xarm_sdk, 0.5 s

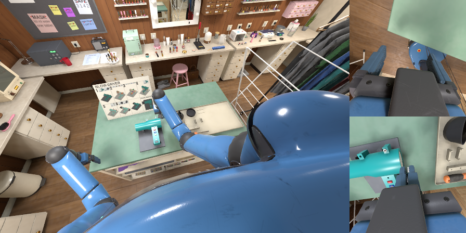R 573 -149 138, 0 -1 -100, -19 -98 1, 8. L 441 371 121, 1 0 -100, 1 -100 0, 94. Base. Camera 95 -30 860, 50 -23 -83, -42 -91 0
right.set_servo_cartesian([573.3, -148.9, 138.2, 179.6, 0.0, -10.9])
right.set_gripper_position(72)
left.set_servo_cartesian([441.1, 370.9, 120.9, 179.9, -0.3, 0.4])
left.set_gripper_position(850)
base.move(0.0, 0.0, 0.0)

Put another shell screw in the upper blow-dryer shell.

right.set_servo_cartesian([634.2, -49.6, 142.8, 179.9, -0.2, -10.8])
right.set_gripper_position(0)
left.set_servo_cartesian([441.2, 370.9, 120.8, 179.9, -0.3, 0.4])
base.move(0.2, 0.1, 0.0)
